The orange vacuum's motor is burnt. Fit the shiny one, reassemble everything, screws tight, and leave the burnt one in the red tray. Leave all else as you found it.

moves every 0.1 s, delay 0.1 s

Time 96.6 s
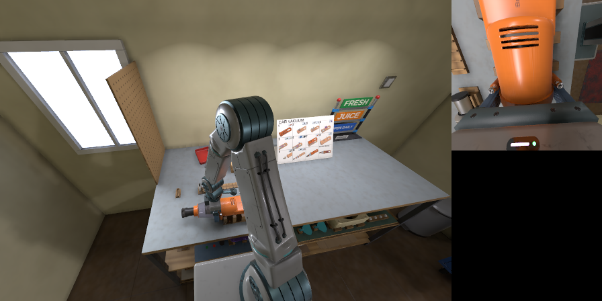C541 R484685342500600500516500401090e507545315 E490540

R500500500500500500490
R500500500500500500490
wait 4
R497500500
R493500499
R490500499
R491500499
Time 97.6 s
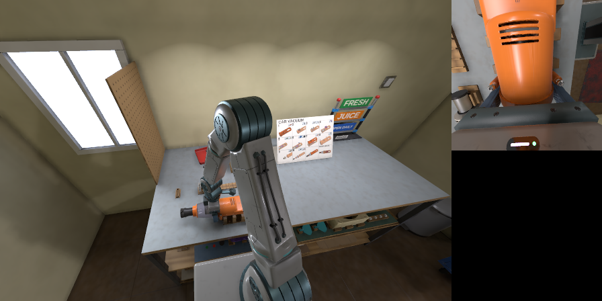C541 R482685342500600500516500401090e505545315 E490540

hold
hold
hold
R491499498e493501497
R481499497e486502496
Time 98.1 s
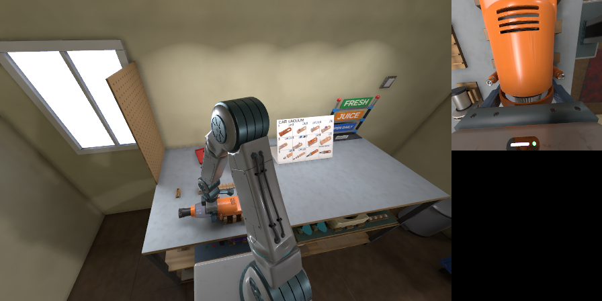C541 R480685342500600500516500401090e503545315 E490540

R467500495
R458501495500500499500
R457503500501500495500
R462505506502500491500
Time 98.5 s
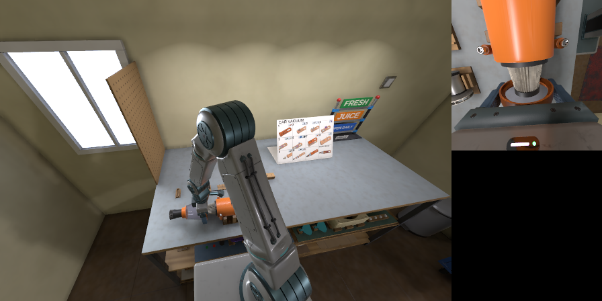C541 R465685340502600500516500401090e492549312 E490540

R474508507502500492500
R487510504501500495500
R496506502
hold
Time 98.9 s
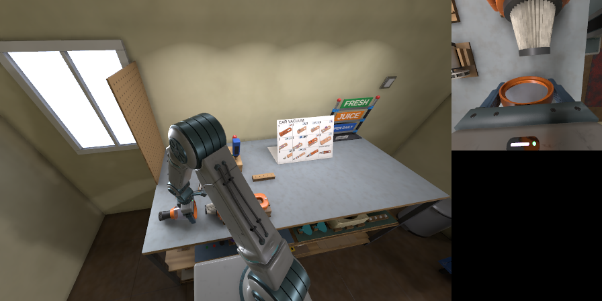C541 R456689342513599502516500401090e482554312 E490540

R500500500
hold
R500500500500500500520
hold
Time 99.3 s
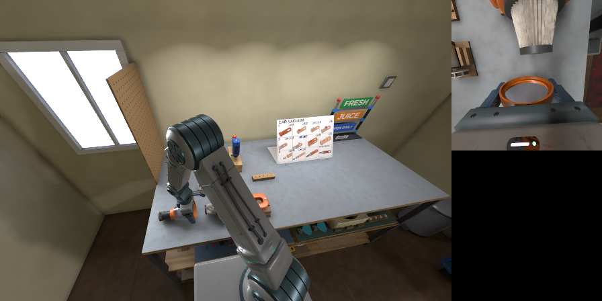C541 R456689342512599502516500401090e482554312 E490540

hold
hold
hold
hold
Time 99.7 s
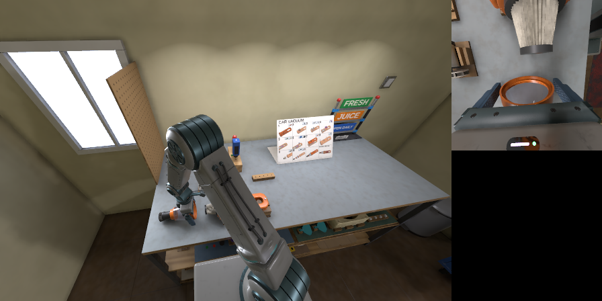C541 R456689342512599502516500401110e482554312 E490540

hold
R507495499499500503500
R515490499499500507494
R527485499498500512500
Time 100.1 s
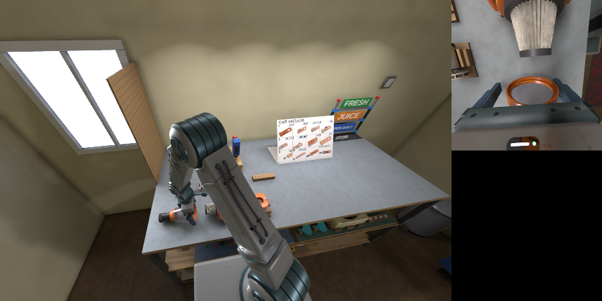C541 R459687342507600501516500401103e487551312 E490540

R533483498497500516482
R535486499497500516500e560483508
R533491499497500515491e556490509
R526495498498500513500e551496511
